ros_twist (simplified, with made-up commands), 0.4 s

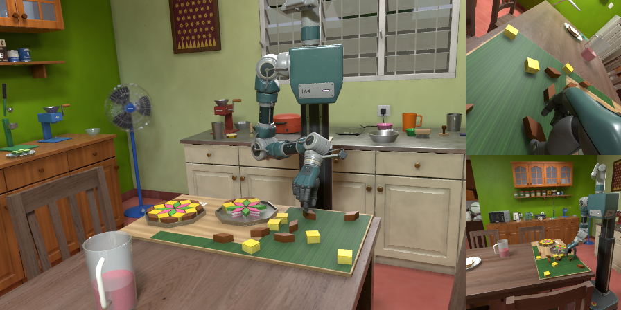R 352 5 808, 0 0 -100, 94 -34 0, 27, tips 15 17 124, 15 76 125, 7 43 74, -10 41 66, -22 39 59. Base. Camera 1658 109 1302, -94 -27 -22, -26 96 -6

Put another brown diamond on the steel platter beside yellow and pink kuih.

twist: {linear: {x: -0.001, y: -0.003, z: -0.058}, angular: {x: 0.00, y: 0.00, z: 0.00}}
gripper: {position: 0.018}
thumb: {thumb_x: 0.001, thumb_y: 0.019, thumb_z: 0.000}
index: {index_x: 0.000, index_y: -0.016, index_z: 0.000}
middle: {middle_x: 0.000, middle_y: 0.000, middle_z: 0.000}
ring: {ring_x: 0.000, ring_y: 0.000, ring_z: 0.000}
little: {little_x: 0.000, little_y: 0.000, little_z: 0.000}
cmd_vel: {linear: {x: 0.000, y: 0.000}, angular: {z: 0.000}}
